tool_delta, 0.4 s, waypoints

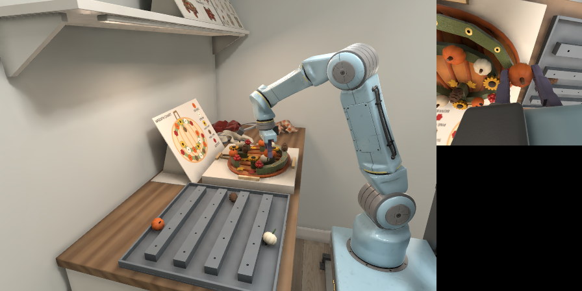R 171 370 949, 10 99 -5, 3 -5 -100, 34. Base. Camera 1363, -1 34 94, 100 4 0

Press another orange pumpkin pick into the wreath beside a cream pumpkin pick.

R528466527496516522491 B500500500
